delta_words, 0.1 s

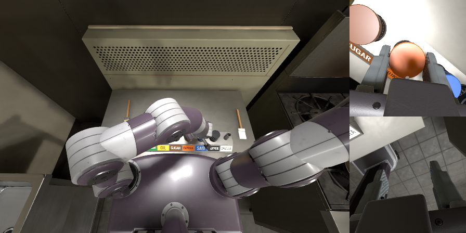R 456 618 159, 0 100 0, 97 0 -26, 62. L 82 716 300, -17 93 32, 89 0 46, 49. Base. Head 0 60. Camera 1688, 0 87 50, 100 0 0

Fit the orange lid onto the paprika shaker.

R right 0 tipaway 0 L right 1 down 2 tipaway 0 close 10 B500500500
